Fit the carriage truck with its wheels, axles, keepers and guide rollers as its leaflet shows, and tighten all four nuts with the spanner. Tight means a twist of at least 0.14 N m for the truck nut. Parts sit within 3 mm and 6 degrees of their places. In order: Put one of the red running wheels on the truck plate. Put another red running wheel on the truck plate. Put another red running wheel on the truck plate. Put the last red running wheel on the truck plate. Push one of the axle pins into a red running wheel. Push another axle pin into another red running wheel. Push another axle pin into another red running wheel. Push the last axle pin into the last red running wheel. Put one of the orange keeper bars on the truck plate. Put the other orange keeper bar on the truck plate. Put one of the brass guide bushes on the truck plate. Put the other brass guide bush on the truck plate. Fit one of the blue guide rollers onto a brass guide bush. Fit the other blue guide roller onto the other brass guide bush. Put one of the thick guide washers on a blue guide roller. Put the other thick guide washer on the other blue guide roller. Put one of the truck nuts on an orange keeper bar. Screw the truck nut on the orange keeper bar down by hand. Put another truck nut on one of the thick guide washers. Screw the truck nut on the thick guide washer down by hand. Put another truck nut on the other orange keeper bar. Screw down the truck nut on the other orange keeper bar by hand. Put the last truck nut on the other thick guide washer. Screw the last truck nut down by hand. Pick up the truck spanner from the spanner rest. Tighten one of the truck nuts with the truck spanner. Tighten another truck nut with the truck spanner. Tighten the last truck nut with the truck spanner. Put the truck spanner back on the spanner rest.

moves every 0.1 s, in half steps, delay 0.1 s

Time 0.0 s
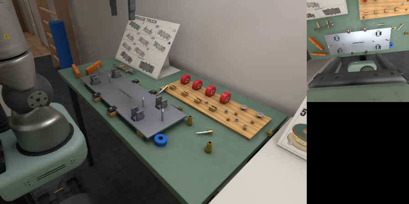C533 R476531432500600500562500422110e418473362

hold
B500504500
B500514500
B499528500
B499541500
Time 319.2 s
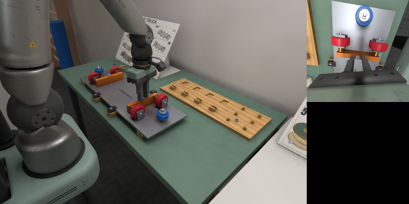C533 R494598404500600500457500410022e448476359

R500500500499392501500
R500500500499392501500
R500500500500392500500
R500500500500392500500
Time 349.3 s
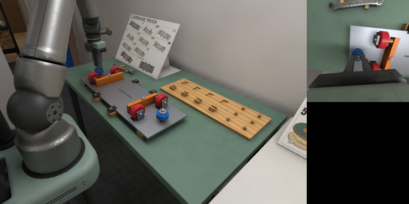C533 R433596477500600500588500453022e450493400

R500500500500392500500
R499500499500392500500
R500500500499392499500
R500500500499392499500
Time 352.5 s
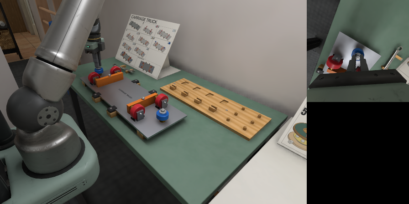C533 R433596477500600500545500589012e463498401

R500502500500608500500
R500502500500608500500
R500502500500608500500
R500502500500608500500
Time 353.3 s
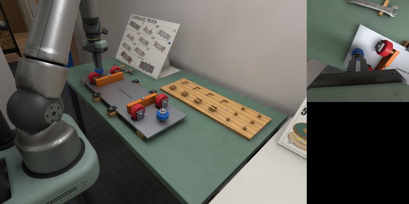C533 R434596477500600500584500446012e448492400

R500502500500608500500
R500502500500608500500
R500502500500608500500
R500502500500608500500
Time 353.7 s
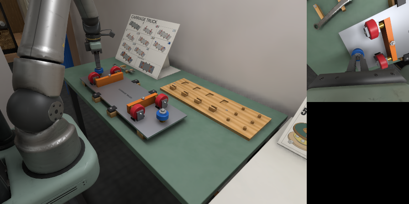C533 R434596477500600500516500401012e441491400

R500502500500608500500
R500502500500608500500
R500502500500604500500e480500500
R500502500500584500500
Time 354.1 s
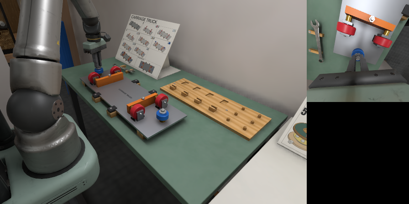C533 R433597477500600500438500421012e436491400

R500502500500562500500
R500502500500544500500
R500502500500530500500
R500502500500514500500
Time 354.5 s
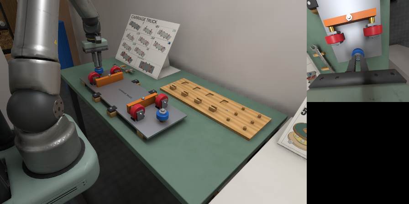C533 R433597477500600500414500449012e433491400

R500502500500504500500
hold
hold
R500502500500498500510
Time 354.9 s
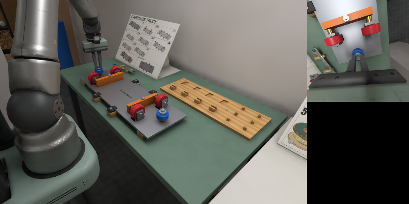C533 R433597477500600500413500451012e433491400

hold
hold
hold
R500498500500482500500
R500498500500448500500
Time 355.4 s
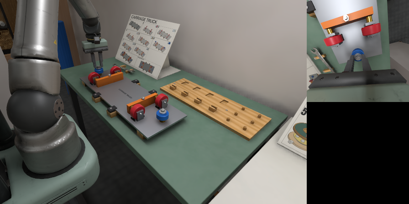C533 R433597477500600500414500449022e433491400

R500500500500418500500
R500500500500402500500
R500500500500394500500
R500500500500392500500
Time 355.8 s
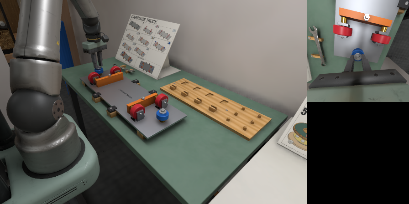C533 R433597477500600500462500407022e438491399

R500502500500392500500
R500500500500392500500
R500500500500392500500e535506501
R500500500500392500500
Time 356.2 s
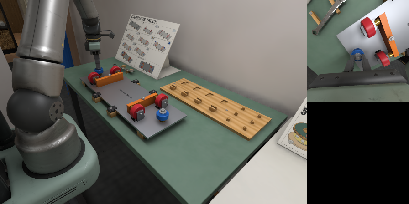C533 R433597477500600500544500410022e445492400

R500500500500392500500
R500500500500392500500
R500500500499392501500
R500500500500392500500
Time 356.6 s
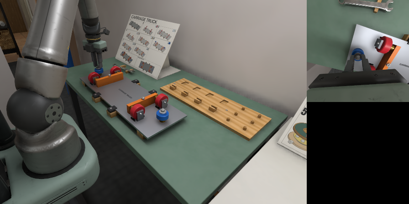C533 R434597477500600500596500472022e452493400

R500500500500394500500
R500500500499392499500
R500500500500392500500e538516504
R497500500500392500500
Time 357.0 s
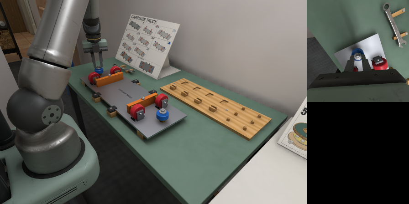C533 R433597477500600500585500553022e459496401

R501502501500392500500
R500502500500392500500
R501500499500392500500
R500500500500392500500
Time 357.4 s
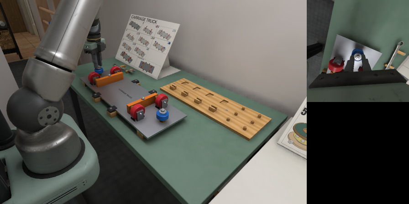C533 R434597477500600500517500598022e467500401

R499500501500392500500e541528507
R500500500500392500500
R500500500500406500500
R500500500500428500500
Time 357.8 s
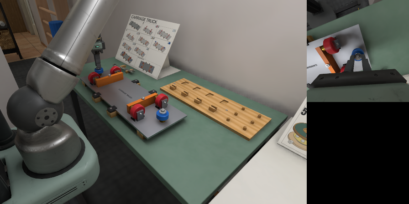C533 R434597477500600500440500580022e475506403

R500502500500448500500
R500500500500462500500
R500500500500478500500
R500500500500492500500
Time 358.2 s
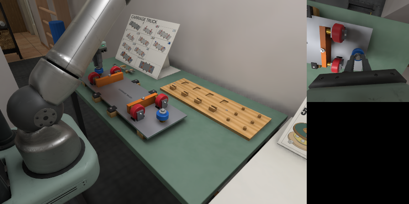C533 R433597477500600500415500552022e477508403

hold
hold
R500500500500500500485
hold
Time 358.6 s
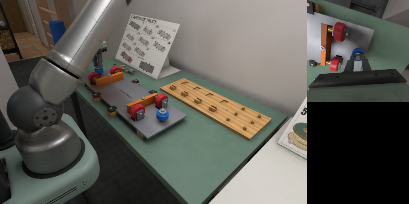C533 R433597477500600500414500550016e477508403

hold
hold
R500500500500520500500
R500500500500552500500
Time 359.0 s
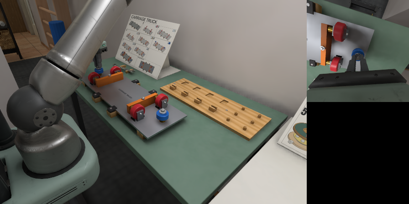C533 R433597477500600500417500556012e477508403

R500500500500580500500
R500502500500598500500e472478495
R500502500500606500500
R500502500500606500500
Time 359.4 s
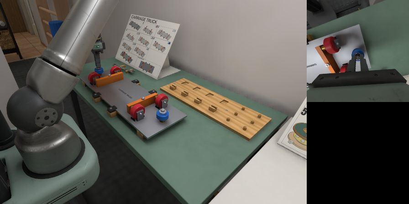C533 R433597477500600500474500596012e470503402

R500502500500608500500
R500502500500608500500
R500502500500608500500
R500502500499608499500e467484499
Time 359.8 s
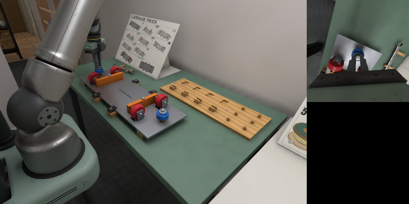C533 R433597477500600500554500584012e462497401

R500502500499608499500
R500502500500608500500
R500502500500608500500
R500502500500608500500
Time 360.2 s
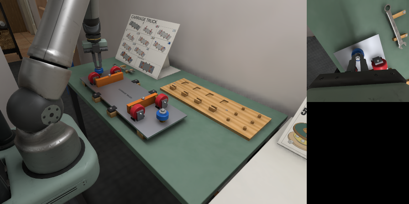C533 R433597477500600500599500516012e454494400

R500502500500608500500
R500502500500608500500
R500502500500608500500
R500502500500608500500e476496499
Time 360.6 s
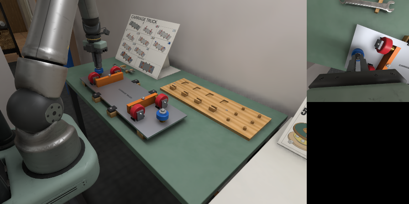C533 R433597477500600500578500437012e447492400

R500502500500606500500
R500502500500608500500
R500502500500608500500
R500502500500608500500
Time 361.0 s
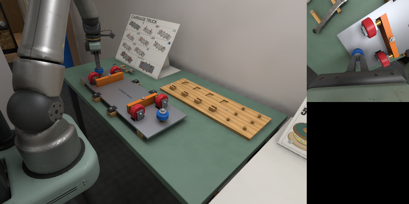C533 R433597477500600500506500400012e441491399

R500502500500608500500
R500502500500608500500
R500502500500596500500
R500502500500572500500
